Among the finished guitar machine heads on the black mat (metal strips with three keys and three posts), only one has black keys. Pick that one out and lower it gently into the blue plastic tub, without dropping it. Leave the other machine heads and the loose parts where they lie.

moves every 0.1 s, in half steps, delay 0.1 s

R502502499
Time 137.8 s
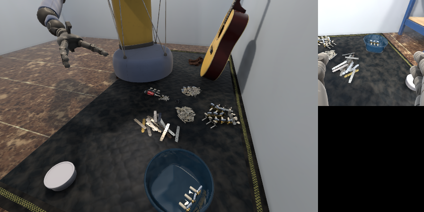C538 R416556413571534439437493422152t500408677i515590678m485590678e321496565

hold
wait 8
R500506500
R500514500e497508503
R502524499e497522503
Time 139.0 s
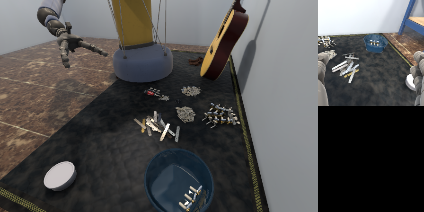C538 R416556413572534439437493422152t500408677i515590678m485590678e321496565

R502536499e497534503
R502544499e499540503
R500554500e502544504
R500556500e502544504
R502550499e501542502
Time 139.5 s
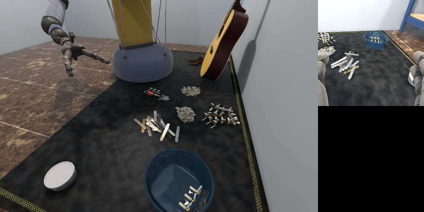C538 R416567413572534439437493422152t500408677i515590678m485590678e322506565

R502544499e499540503
R502544499e499540503
R500542500e497540503
R500544500e497540503
R502546499e499540503
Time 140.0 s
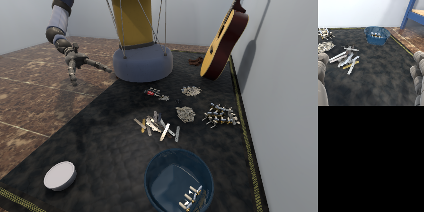C538 R416579413572534439437493422152t500408677i515590678m485590678e322517565

R502542499e499540503
R500544500e499542503
R501546502e499542503
R503546501e501542502
R502542499e499540503
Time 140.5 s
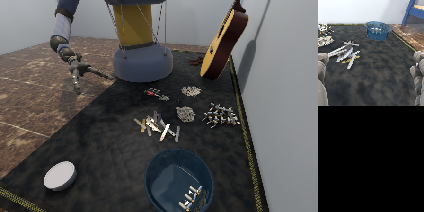C538 R416590413572534439437493422152t500408677i515590678m485590678e322529565

R500542500e499540503
R500544500e501542502
R500544500e501542502
R502536499e499540503
R502526499e495532502
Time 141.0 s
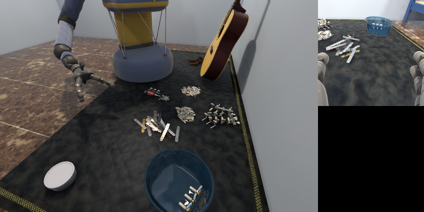C538 R416601413572534439437493422152t500408677i515590678m485590678e322540565

Re496516502
R500504500
hold
hold
hold
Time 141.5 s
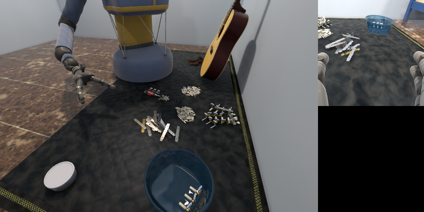C538 R416603413572534439437493422152t500408677i515590678m485590678e321544565

R518504501501500502500t500501500i500499500m500499500
R539504504503498503500t500510500i500490500m500490500
R563506504504498505500t500512500i500488500m500488500
R581506505505498506500t500511499i500489499m500489499
R596506509506496508500t500508499i500490499m500490499
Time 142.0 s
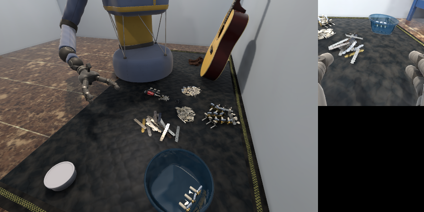C538 R425604414571537441438493422138t500419677i515579679m485579679e323546563

R605506510508496507500t500507500i500489500m500489500
R608508511508496507500t500506500i500488500m500488500
R610506510508496507500t500506500i500488500m500488500
R610508510508494507500t500507500i500488500m500488500
R610506510508494507500t500508500i500488500m500488500
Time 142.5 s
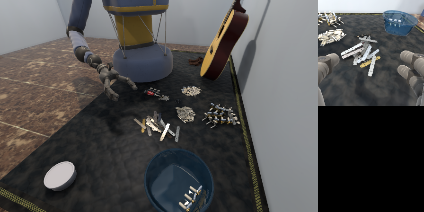C538 R454605417570545445441494419111t500429677i515563678m485563678e334557557

R608506511507496510500t500508500i500488500m500488500
R610506510507496510500t500509500i500489500m500489500
R610508510508496507500t500509500i500495500m500495500
R610508510508496507500t500510500i500496500m500496500
R608508511508496507500t500509500
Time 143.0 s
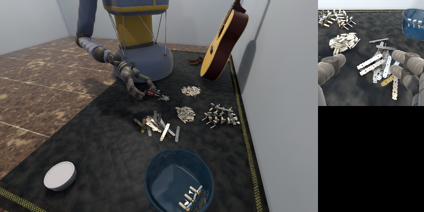C538 R483607420569554451445495417084t500442677i515548678m485548678e351569548

R610508510508494507500t500498500i500499500m500499500e565532455
R610508510508494507500t500505500i500494500m500494500e569530454
R608506511509496509500t500503500i500499500m500499500e575530457
R611506512509496509500
R610508510508494507500t500503500i500499500m500499500
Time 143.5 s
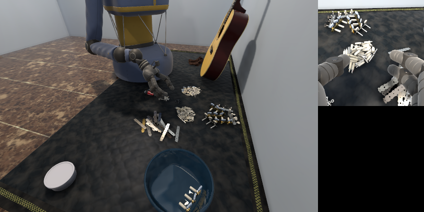C538 R512608424566562457448496414073t500449677i515545678m485545678e372578537

R610508510508494507500t500510499i500493499m500493499
R610508510508496507500t500503500i500499500m500499500e575514448
R610508510506496508500t500499500i500503500m500503500e566508437
R608510511506496508500t500496500e566504433
R608512511508496507500e566502428
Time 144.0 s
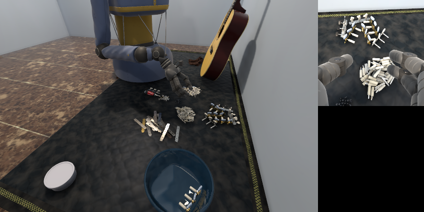C538 R541610427563569464452498412068t500453677i515544678m485544678e394583525

R608514511508496507500e577500437
R610518510509496509500e586496437
R609520512510496513500e594490440
R608522511510498517500e605486442
R605524510512498521500e619484457
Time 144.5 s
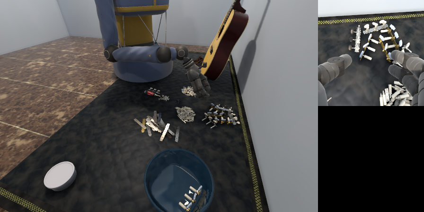C538 R570614430557577471455500411072t500452676i515546678m485546678e416582506

R596524509512500521500
R587522509510500517500
R571524507509500516500
R560522506508500514500
R546516505505500511500
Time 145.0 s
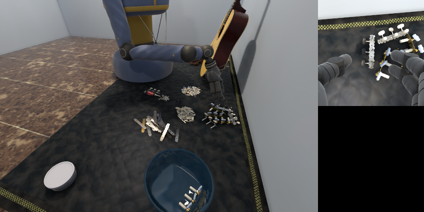C538 R592620433543588478455500411072t500452676i515546678m485546678e445577498

R535512504503500507500
R519510503
hold
hold
R499504498
hold
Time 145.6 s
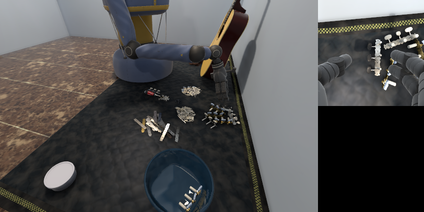C538 R598622434539590480455500411072t500452676i515546678m485546678e455574496

hold
R500506500
R499508498
hold
R502506499
hold
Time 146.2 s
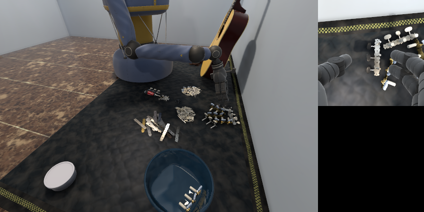C538 R598622433539590480455500411072t500452676i515546678m485546678e455574496

hold
R500504500e496498491
Re490494474
Re489490461
Re491488460
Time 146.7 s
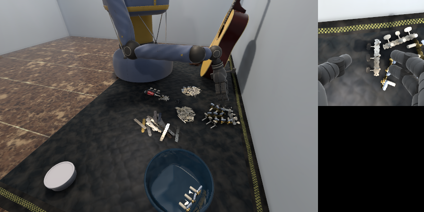C538 R598622433539590480455500411072t500452676i515546678m485546678e454573492

R502502499e491486456
Re493484455
Re491482451
Re493478450
Re495476450
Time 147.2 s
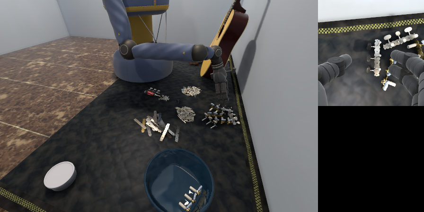C538 R598622433539590479455499411072t500452676i515546678m485546678e451568479

R504508498504498505500e512480468
R506514499507498510500
R511522500510498517500
R513528501513498525500
R517532499515498528500
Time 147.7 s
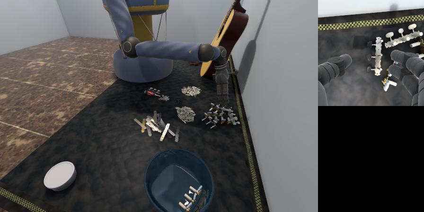C538 R599625433531594485456500410072t500452676i515546678m485546678e458563473

R518534501517498532500
R516534502515498533500
R517530503513500529500
R512530503510500522500
R510532502507498516500e552456488
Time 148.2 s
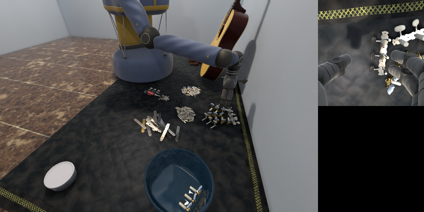C538 R602633433506600498457501410072t500452676i515546678m485546678e486552476

R506534499e529472487
R504530500502500504500e509488491
R501522502
hold
R502506499
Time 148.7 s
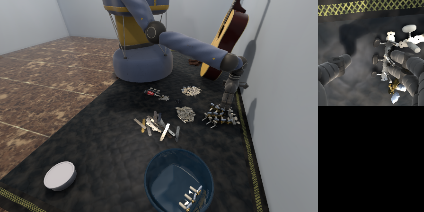C538 R603639434500600501457501410072t500452676i515546678m485546678e494544473

hold
hold
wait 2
R502504499e499496492
Re501488482
Re502486479
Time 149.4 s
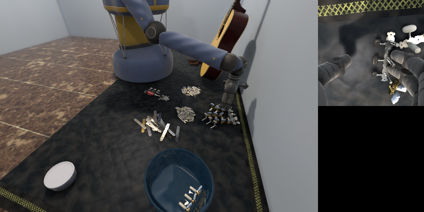C538 R603639434500600500457500410072t500452676i515546678m485546678e494544473

R499508498
R498510495
R496514495
R498514496
R500516500
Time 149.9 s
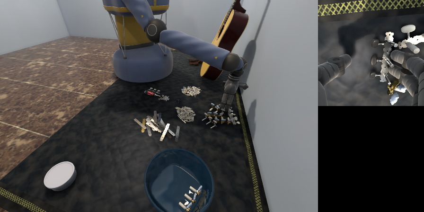C538 R603640433500600500457500410072t500452676i515546678m485546678e495541470

R500514500
R500504500
Rm500501501
hold
hold
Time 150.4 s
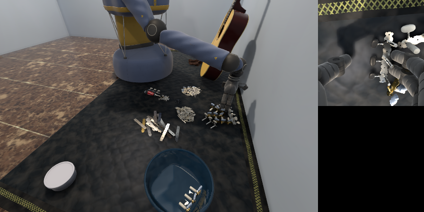C538 R602641433500600500457500410072t500452676i515546678m485546678e495541470

hold
hold
R508506512m500501500
R513506523
R517506532
R517504532
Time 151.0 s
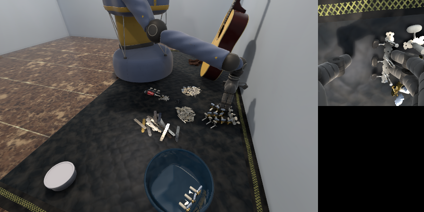C538 R604641436500600500457500410073t500452676i515546678m485548678e495542471

R514504527500500500500m500498499
R508506514
R502506499m500499500
R496504491
hold
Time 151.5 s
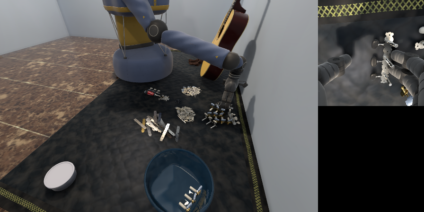C538 R606641440500600500457500410072t500452676i515546678m485547678e496543474

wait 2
R502506499
Rt500504494i500496494m500496494
R500506496t500509489i500488482m500488482
R497506493498500501500t500512483m500489483
R496510491496500502500t500511493i500498500m500498500
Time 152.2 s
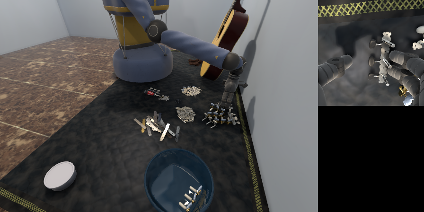C538 R605641439500600500457500410061t500456671i515540671m485540671e496543473

R496514491496498502500t500498501i500500497m500500497
R496516491t500497501i500499497m500499497
R496518491498500501500t500498497
R497518493498500501500t500504495i500500499m500500499
R498518495t500509496i500494498m500494498
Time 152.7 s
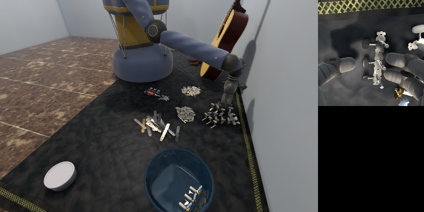C538 R604644436499600498458498409050t500462663i515534661m485534661e495542472

R499516498t500500498i500500499m500500499
R500512500t500499500i500498499m500498499
R502508499t500497499i500503500m500503500
R502508499t500498499
hold
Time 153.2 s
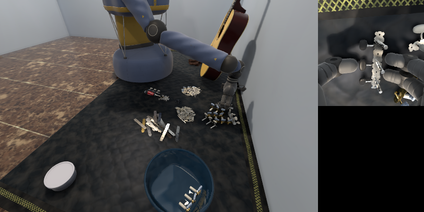C538 R603646436499600497458497409044t500466659i515532660m485533660e495542472

Rt500498500
hold
R500506500
hold
Rt500499501
Rt500504501i500495500m500495500
hold
R500506500499500503500m500495500
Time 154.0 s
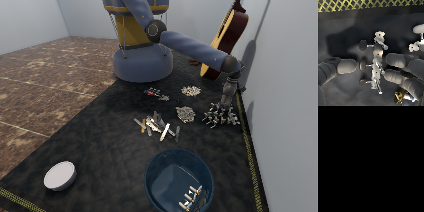C538 R604646436499600497458497409044t500466658i515532660m485532660e495542472

Rt500506500i500495500m500495500
R502508499i500496500m500495500
Ri500496500m500495500
Rt500498500i500500501m500499500
R500508500t500500499i500499499m500499499
Rt500501499m500498499
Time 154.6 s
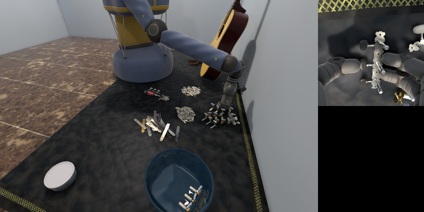C538 R604646436498600497458497409034t500470658i515527660m485527660e496542472

hold
R500504500t500503500i500498500m500498500
R500498500
R502490499
R502482499i500498500m500497500e492504497
R502472499t500502499i500497499m500497499e492504497
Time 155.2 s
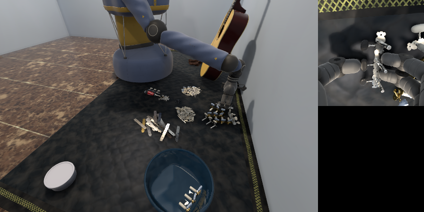C538 R603644436498600497458496409032t500472658i515526660m485526660e495542472

R500464500e492506501
R503462501t500503499e495508509
R502470499e498510514
R500482500m500497499
hold
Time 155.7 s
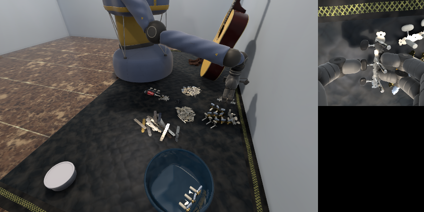C538 R603634436499600497458497409030t500472658i515525660m485525660e494544473

hold
hold
R503504501
hold
R505504502
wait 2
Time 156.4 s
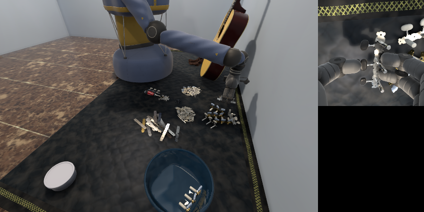C538 R604634436498600497458496409030t500472658i515525660m485525660e495544474

hold
R496488495499500494500
R491470489496498486500i500497499e454546519
R481452478494500481500e434564530
R473440470491500475500e424566530
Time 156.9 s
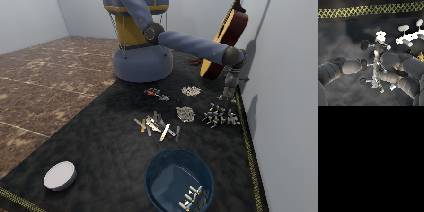C538 R603630435503600496458497409030t500472658i515525660m485525660e491548475

R461432458489502472500e415566532
R455432448488506473500e412558524
R448438438487512477500e415544506
R443442431486516480500e416536498
R440452426485518482500e413532497
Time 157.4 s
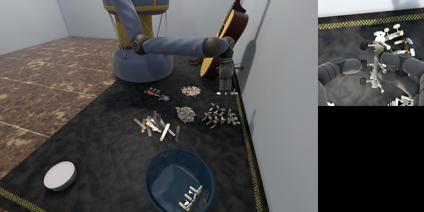C538 R594611423526596486454499411030t500472658i515525660m485525660e469562479

R437458423485518482500e407524483
R436460421485518482500e399514466
R436460421485518482500e398506458
R439460424485518482500e397498456
R439460422485518482500e394492455
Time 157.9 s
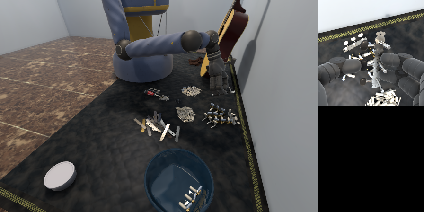C538 R578598403537588469440497420030t500472658i515525660m485525660e445567472

R439460422485516482500e395488457
R437462423485516482500e394484460
R438466425485516482500e398482463
R436466421488518483500e408480467
R438470421496522491500e462500498
